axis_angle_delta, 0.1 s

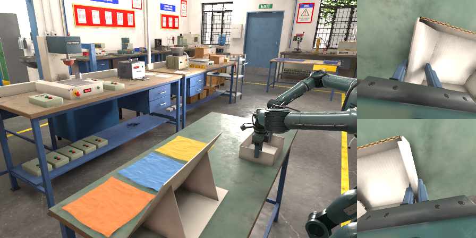R 462 -238 38, 0 0 -100, -1 -100 0, 9. L 467 -15 46, 0 -7 -100, -1 -100 7, 45. Base. Camera 214 1141 621, 50 -80 -33, -84 -54 1

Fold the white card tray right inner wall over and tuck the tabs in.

right position: 0.0 0.1 -0.2; rotation: 0.93 0.14 0.34 0.3; gripper: 0.7
left position: 0.0 0.1 -0.2; rotation: 0.97 0.25 0.02 1.2; gripper: 4.5
base: 0.0 0.0 0.0
